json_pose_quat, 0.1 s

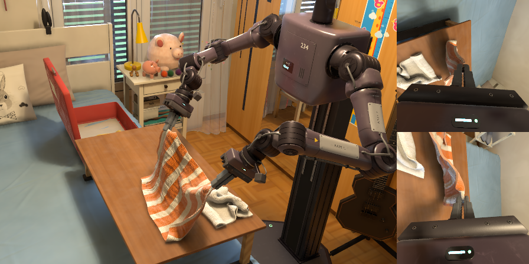R 565 -143 1007, 60 35 -72, 76 1 64, 4. L 563 227 1009, 56 -32 -76, 76 -16 63, 3. Base. Camera 1109 1070 1751, -42 -76 -49, -89 45 6
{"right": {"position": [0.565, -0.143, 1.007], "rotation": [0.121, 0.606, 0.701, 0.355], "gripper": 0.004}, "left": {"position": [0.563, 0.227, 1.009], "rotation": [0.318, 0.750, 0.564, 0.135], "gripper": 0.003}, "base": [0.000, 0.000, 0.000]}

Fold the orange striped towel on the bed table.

{"right": {"rotation": [0.121, 0.606, 0.701, 0.356], "gripper": 0.002}, "left": {"position": [0.563, 0.227, 1.010], "gripper": 0.006}}
